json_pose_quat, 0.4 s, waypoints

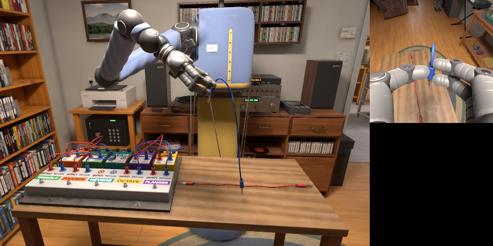R 819 -44 404, 18 80 -57, 98 -21 0, 5, tips 0 -15 159, 15 12 161, -15 13 162. Base. Camera 1542 -36 537, -94 -13 -33, -13 99 -1
{"arm": {"position": [0.819, -0.044, 0.404], "rotation": [0.289, -0.690, -0.556, -0.362], "gripper": 0.005, "thumb": [0.000, -0.015, 0.159], "index": [0.015, 0.012, 0.161], "middle": [-0.015, 0.013, 0.162]}, "base": [0.000, 0.000, 0.000]}

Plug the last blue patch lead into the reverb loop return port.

{"arm": {"position": [0.826, -0.176, 0.343], "rotation": [0.291, -0.691, -0.555, -0.360], "gripper": 0.000, "thumb": [0.000, -0.003, 0.152], "index": [0.015, 0.003, 0.155], "middle": [-0.015, 0.001, 0.155]}}
